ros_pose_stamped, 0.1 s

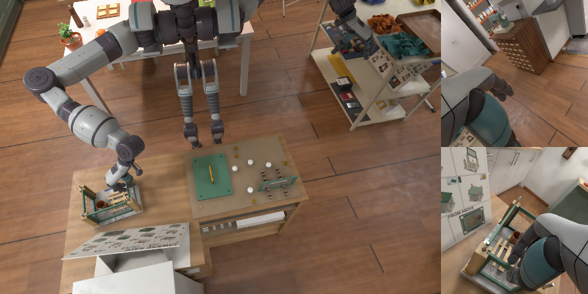R 680 -360 150, 1 5 -100, 28 -96 -5, 6, tips 21 45 153, 30 72 154, 6 71 152. L 267 739 410, 0 1 -100, -38 -92 -1, 119, tips 22 14 152, 30 -130 154, 6 -130 154. Base. Camera 1173 58 1210, -52 3 -86, 12 99 -4
right_pose: {position: {x: 0.6799, y: -0.3596, z: 0.1504}, orientation: {x: -0.990, y: -0.140, z: -0.010, w: 0.024}}
right_gripper: {position: 0.0064}
right_thumb: {thumb_x: 0.0208, thumb_y: 0.0449, thumb_z: 0.1535}
right_index: {index_x: 0.0299, index_y: 0.0721, index_z: 0.1538}
right_middle: {middle_x: 0.0060, middle_y: 0.0711, middle_z: 0.1521}
left_pose: {position: {x: 0.2675, y: 0.7388, z: 0.4096}, orientation: {x: -0.981, y: 0.194, z: 0.003, w: 0.005}}
left_gripper: {position: 0.1190}
left_thumb: {thumb_x: 0.0215, thumb_y: 0.0136, thumb_z: 0.1519}
left_index: {index_x: 0.0299, index_y: -0.1296, index_z: 0.1536}
left_middle: {middle_x: 0.0058, middle_y: -0.1301, middle_z: 0.1545}
base: {forward: 0.0000, left: 0.0000, turn_left: 0.000}

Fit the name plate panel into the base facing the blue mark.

right_pose: {position: {x: 0.6796, y: -0.3465, z: 0.1984}, orientation: {x: -0.988, y: -0.149, z: -0.010, w: 0.025}}
right_gripper: {position: 0.0095}
right_thumb: {thumb_x: 0.0209, thumb_y: 0.0436, thumb_z: 0.1535}
right_index: {index_x: 0.0299, index_y: 0.0733, index_z: 0.1539}
right_middle: {middle_x: 0.0060, middle_y: 0.0731, middle_z: 0.1531}
left_pose: {position: {x: 0.2671, y: 0.7394, z: 0.4094}, orientation: {x: -0.981, y: 0.194, z: 0.003, w: 0.005}}
